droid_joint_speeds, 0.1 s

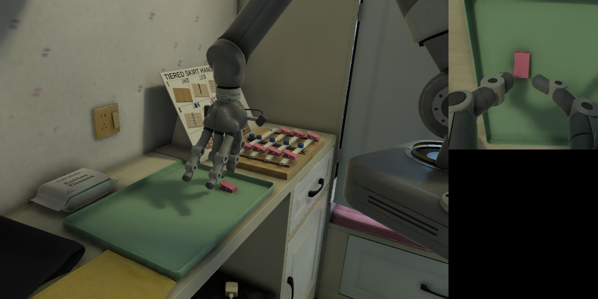R joints -15 25 14 118 -21 43 -93, 472 215 69, 0 0 -100, -47 89 0, 22, tips 0 -24 176, 30 119 162, 0 22 178, -30 124 157. Torso joints 756. Base. Camera -228 649 418, 80 -49 -34, -51 -86 2

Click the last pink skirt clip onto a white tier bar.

[-0.03, 0.12, -0.03, 0.05, -0.01, -0.20, 0.12, 0.93, 0.000, 0.000, 0.000, 0.000, 0.000, 0.000, 0.000, 0.000, 0.000, 0.000, 0.000, 0.000, 0.001, 0.000, 0.000, 0.00]
